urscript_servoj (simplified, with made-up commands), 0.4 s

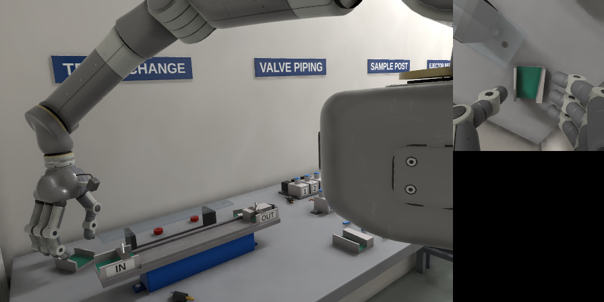R joints 17 77 32 53 -56 68 -101, 782 -38 62, 0 0 -100, -10 100 0, 65, tips 0 -45 176, 30 44 178, 0 43 178, -30 44 178. Torso joints 899. Base. Camera 111 346 361, 51 -84 -17, -86 -51 -7
servoj([0.2933, 1.3448, 0.5544, 0.9228, -0.9783, 1.1932, -1.7694])
rq_move(145)
set_thumb([0.000, -0.045, 0.176])
set_index([0.030, 0.044, 0.178])
set_middle([0.000, 0.043, 0.178])
set_ring([-0.030, 0.044, 0.178])
set_torso([0.899])
set_base([0.000, 0.000, 0.0000])

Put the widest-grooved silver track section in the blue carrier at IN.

servoj([0.2815, 1.3994, 0.5446, 0.8837, -0.9756, 1.1672, -1.7671])
rq_move(162)
set_thumb([0.000, -0.040, 0.176])
set_index([0.030, 0.038, 0.178])
set_middle([0.000, 0.038, 0.178])
set_ring([-0.030, 0.038, 0.178])
set_base([0.000, 0.000, -0.0001])
